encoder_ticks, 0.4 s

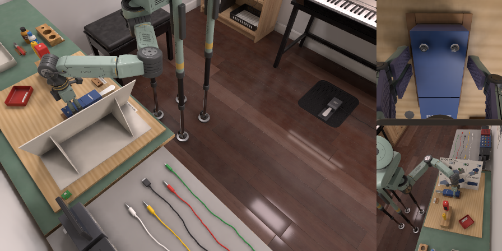R joints -66 99 84 106 79 93 139, 696 98 47, 0 0 -100, -1 -100 0, 78. Torso joints 563. Base. Camera 833 966 941, -40 -41 -82, -72 70 -1
1299,3179,2998,3254,2946,3111,3635,78,563,0,0,2048

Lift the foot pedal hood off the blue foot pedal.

1299,3179,2998,3254,2946,3111,3635,48,563,0,0,2048
